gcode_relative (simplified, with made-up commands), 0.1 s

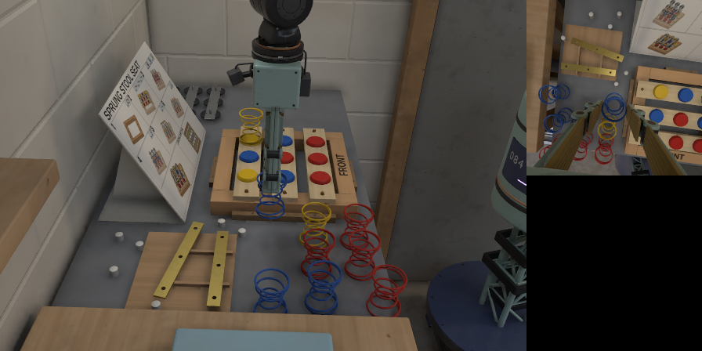R 867 104 1014, 1 1 -100, -30 -96 -2, 60. Base. Camera 1137 931 1575, -24 -80 -55, -96 28 2

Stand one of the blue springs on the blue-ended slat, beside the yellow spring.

G91 G1 X-8.6 Y-21.8 Z3.1 A0.0 B0.0 C0.0 S56.0
